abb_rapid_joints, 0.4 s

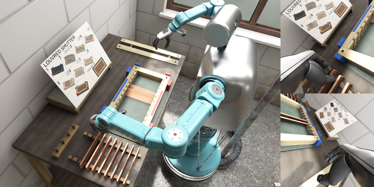R joints 114 76 -104 135 71 -55 35, 442 -240 122, 0 0 -100, 86 50 0, 49, tips 15 14 124, 21 79 126, 4 79 125. L joints 120 79 -118 91 97 -52 -6, 520 469 84, -13 3 -99, -95 27 13, 15, tips 15 -32 125, 21 -62 125, 4 -62 126. Torso joints 230. Base. Camera 192 948 1040, 19 -62 -76, -93 -36 7
T_ROB_R: MoveAbsJ [113.9,76.2,-104.0,134.5,71.0,-54.6,34.6], vmax, fine, tool0;
T_ROB_R: g_MoveTo 49.3;
T_ROB_R: Set_thumb [15.4,14.5,124.2];
T_ROB_R: Set_index [21.3,78.7,125.7];
T_ROB_R: Set_middle [4.4,78.9,125.4];
T_ROB_L: MoveAbsJ [120.3,78.7,-117.7,91.0,96.8,-51.6,-5.9], vmax, fine, tool0;
T_ROB_L: g_MoveTo 15.1;
T_ROB_L: Set_thumb [15.1,-31.7,124.9];
T_ROB_L: Set_index [20.6,-61.6,125.4];
T_ROB_L: Set_middle [4.5,-62.0,125.5];
Set_torso [230.1];
Set_base [0.0,0.0,0.0];

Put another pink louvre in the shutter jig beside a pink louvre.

T_ROB_R: MoveAbsJ [113.9,76.2,-104.0,134.6,71.0,-54.6,34.6], vmax, fine, tool0;
T_ROB_R: g_MoveTo 49.9;
T_ROB_R: Set_thumb [15.5,14.1,124.2];
T_ROB_R: Set_index [21.3,78.2,125.7];
T_ROB_R: Set_middle [4.4,78.5,125.3];
T_ROB_L: MoveAbsJ [116.6,82.2,-115.6,82.8,94.4,-42.9,-1.6], vmax, fine, tool0;
T_ROB_L: g_MoveTo 15.0;
T_ROB_L: Set_thumb [14.4,-32.0,124.9];
T_ROB_L: Set_index [20.6,-61.8,125.4];
Set_base [0.1,0.0,0.0];
